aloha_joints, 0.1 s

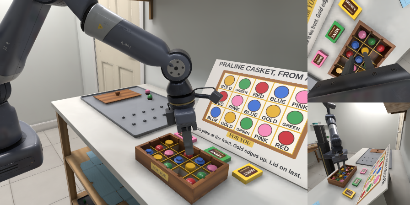R joints 51 49 68 1 53 -7, 430 -449 82, 13 -13 -98, -70 -72 0, 30. Torso joints 426. Base. Camera 9 -754 393, 65 68 -34, 72 -69 1
[0.887, 0.857, 1.185, 0.021, 0.920, -0.126, 0.27, 0.426, 0.000, 0.000, 0.000]

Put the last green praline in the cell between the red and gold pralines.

[0.795, 0.817, 1.241, 0.009, 0.904, -0.063, 0.30, 0.426, 0.000, 0.000, 0.000]
